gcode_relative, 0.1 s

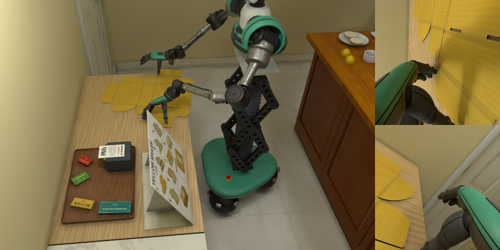R 556 -224 920, 46 -13 -88, 85 -24 47, 96, tips 15 -13 123, 21 106 124, 4 106 125, -13 107 122, -28 104 102. L 532 242 899, 22 54 -81, -88 47 8, 96, tips 15 12 123, 21 -106 124, 4 -106 125, -13 -107 122, -28 -104 102. Base. Camera 501 1681 2126, -7 -75 -66, -100 9 0

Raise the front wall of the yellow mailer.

T1 G91 G1 X-2.2 Y2.3 Z0.2 A-0.2 B0.0 C2.0 S96.0
T1 M100 (thumb) -0.9 0.7 -0.2
T2 G91 G1 X-18.3 Y1.4 Z0.0 A-0.1 B0.2 C1.0 S96.0
